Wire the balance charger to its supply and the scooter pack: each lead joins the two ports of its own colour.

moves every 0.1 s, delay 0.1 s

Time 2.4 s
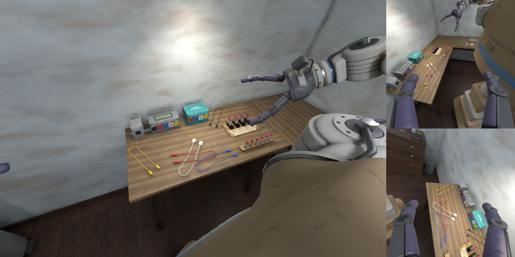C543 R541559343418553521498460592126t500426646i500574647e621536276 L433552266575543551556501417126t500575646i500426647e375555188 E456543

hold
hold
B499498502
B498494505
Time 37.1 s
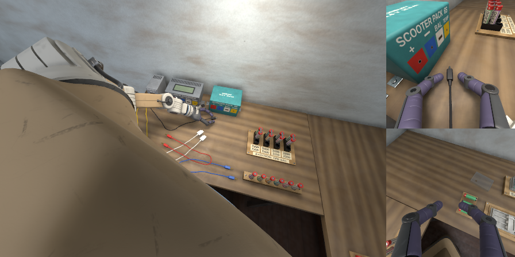C559 R639625230564577507511500401031t500476646i500524646e600584164 L525671369582556510513500401028t500522646i500478646e439592331 E549559

hold
hold
L499501499t500497500i500503500
L499500499t500485495i500522492
Lt500470485i500543475
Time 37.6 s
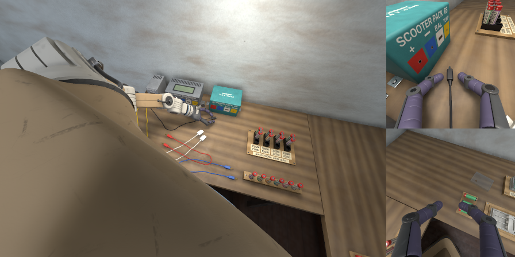C559 R639625230564577507511500401031t500476646i500524646e600584164 L525671370582556510513500401026t500521646i500479646e439592331 E549559

L499499499t500462475i500550459
Lt500466478i500543465
Lt500471483i500538473
Lt500476488i500533480
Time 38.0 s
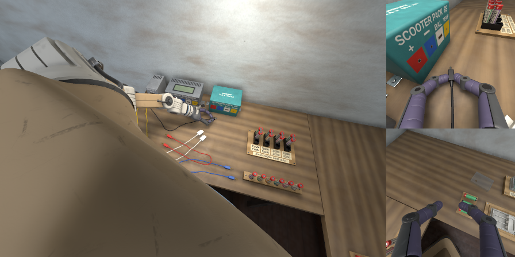C559 R639625230564577507511500401031t500476646i500524646e600584164 L525671369582556510513500401006t500512642i500490642e439592331 E549559

Lt500482492i500527486
L500497499t500487495i500520491
L499491499
L497483499500499500500e486492504
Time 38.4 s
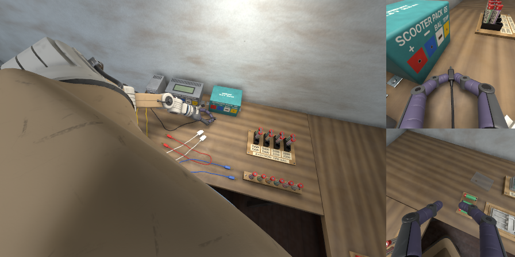C559 R639625230564577507511500401031t500476646i500524646e600584164 L525671369582556510513500401007t500513644i500490643e439592331 E549559

L489470501501495500500t500484493i500522490e470486502
L478463502500489500500e457483497
L464466503500482499500t500482491i500525487
L454475504501476499500t500478489i500530482
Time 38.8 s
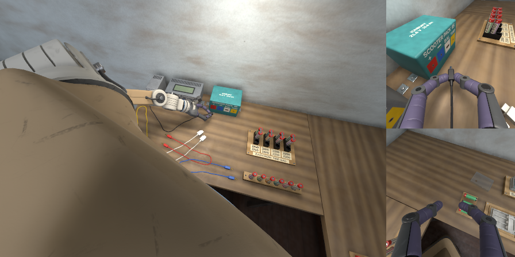C559 R639625230564577507511500401031t500476646i500524646e600584163 L519659370580557519524500403007t500513644i500490644e427587331 E549559

L445485506501471499500t500474485i500535476
L439493508501468499500t500471482i500539471
L438497509501468499500t500468479i500543466
L438498509501467499500t500465476i500546461e480500468
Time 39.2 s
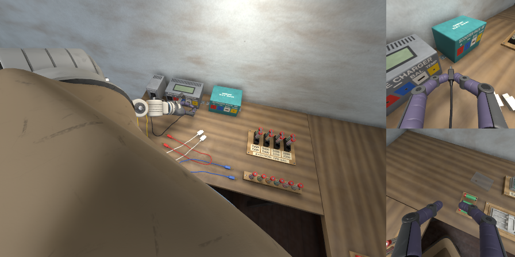C559 R639625230564577507511500401031t500476646i500524646e600584164 L496654374566556550560500420006t500512644i500490644e409582322 E549559

L439500511501467500500i500546460
L442504514501468500500t500466476
L451510518501472500500
L462515521501477500500
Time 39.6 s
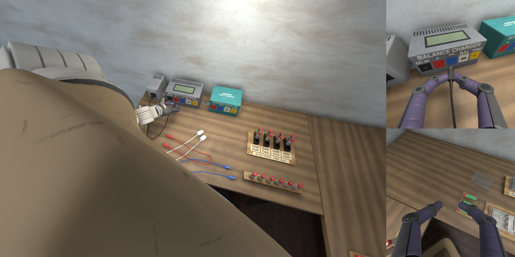C559 R639625230564577507511500401031t500476646i500524646e600584164 L471655380538556574589499455006t500512643i500490644e402583310 E549559

L476513518501485501500
L487509512501491501500
L494504506t500468479i500544464
Lt500473484i500539472
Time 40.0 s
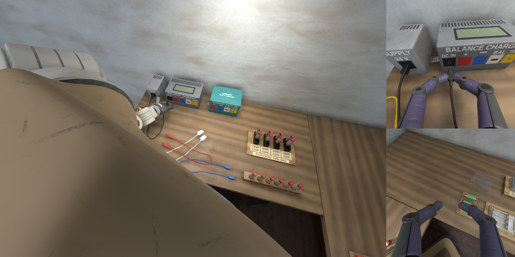C559 R639625230564577507511500401031t500476646i500524646e600584164 L462660387523555580596500472006t500512643i500490644e406589305 E549559

Lt500478488i500533479
Lt500483492i500526485
L500499499t500486494i500523488
Lt500485493
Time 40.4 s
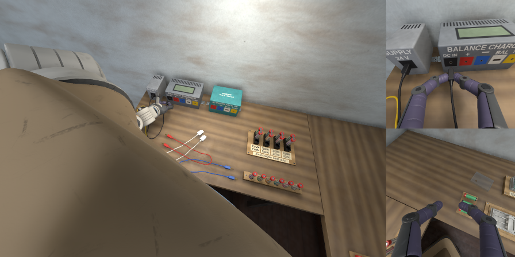C559 R639625230564577507511500401031t500476646i500524646e600584164 L461660387523555580596500472007t500513644i500490644e407589305 E549559

hold
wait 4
L501499503500499500500
L501500506
L502500507499499500500e503500508
